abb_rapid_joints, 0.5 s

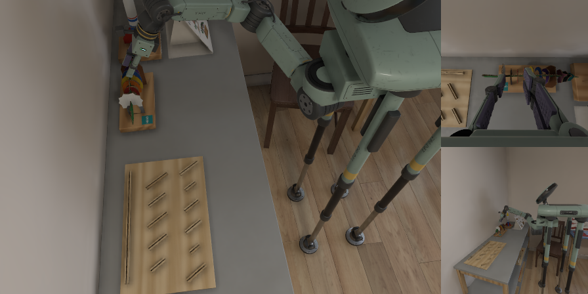R joints 70 101 -66 93 -90 85 25, 808 -190 245, 51 1 -86, 2 -100 0, 35. Torso joints 604. Base. Camera 596 688 1065, -4 -55 -84, -99 11 -2
MoveAbsJ [69.7,101.4,-65.8,92.7,-89.9,85.4,25.1], vmax, fine, tool0;
g_MoveTo 34.7;
Set_torso [603.6];
Set_base [0.0,0.0,0.0];

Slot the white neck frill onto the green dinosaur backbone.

MoveAbsJ [76.0,100.2,-63.5,90.2,-87.7,86.5,16.5], vmax, fine, tool0;
g_MoveTo 80.0;
Set_base [-0.1,0.0,0.0];
